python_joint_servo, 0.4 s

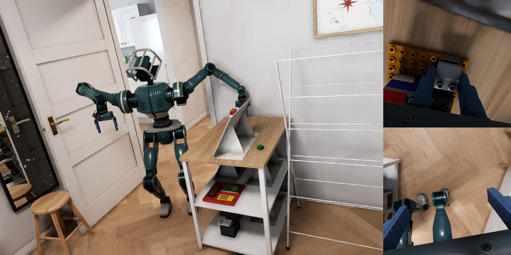R joints -36 132 43 111 -59 78 -135, 409 -255 997, 0 0 -100, 0 -100 0, 110. L joints 53 137 -118 84 135 -47 81, -97 678 807, 0 0 -100, 33 94 0, 30. Torso joints 315. Base. Camera 2115 516 1531, -94 -12 -33, -7 98 -17
right.servo_j([-0.620, 2.298, 0.748, 1.940, -1.035, 1.361, -2.355])
right.gripper.move(0.110)
left.servo_j([0.926, 2.392, -2.057, 1.471, 2.358, -0.815, 1.422])
left.gripper.move(0.030)
torso.move(0.315)
base.move(0.000, 0.000, 0.000)

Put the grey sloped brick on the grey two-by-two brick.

right.servo_j([-0.619, 2.301, 0.749, 1.940, -1.034, 1.361, -2.353])
left.servo_j([0.944, 2.380, -2.078, 1.459, 2.357, -0.806, 1.418])
left.gripper.move(0.000)
